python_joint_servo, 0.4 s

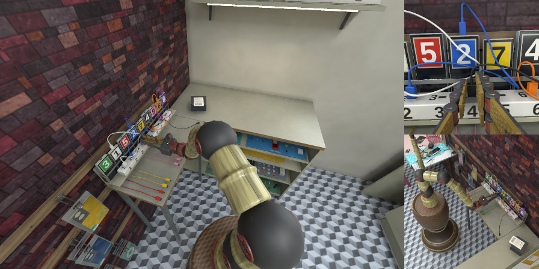R joints 11 0 73 77 127 70 23, 714 78 110, 80 61 -2, 61 -80 1, 15. Torso joints 109. Base. Camera 44 146 762, 58 -39 -72, -56 -83 0
arm.servo_j([0.193, -0.007, 1.266, 1.352, 2.220, 1.215, 0.400])
arm.gripper.move(0.015)
torso.move(0.109)
base.move(0.000, 0.000, 0.000)

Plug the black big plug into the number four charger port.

arm.servo_j([0.196, -0.010, 1.265, 1.354, 2.217, 1.214, 0.403])
arm.gripper.move(0.030)
